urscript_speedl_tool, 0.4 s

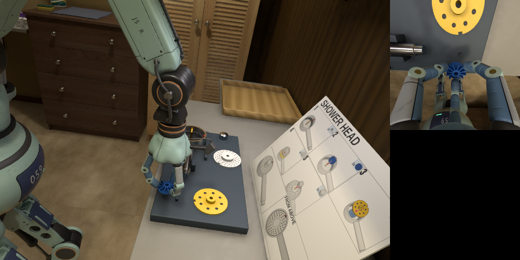R -13 455 493, 1 100 0, -52 1 -85, 36, tips 0 -23 146, 24 13 146, -23 14 146. Base. Camera 521, 6 52 85, 99 -12 0

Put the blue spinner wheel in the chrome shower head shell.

speedl(in_tool([-0.057, -0.155, -0.091, 0.01, 0.00, 0.03]), a=5)
rq_move(218)
set_thumb([0.000, 0.002, -0.001])
set_index([-0.003, 0.001, 0.000])
set_middle([0.001, -0.002, -0.001])
set_base([0.000, 0.000, 0.000])
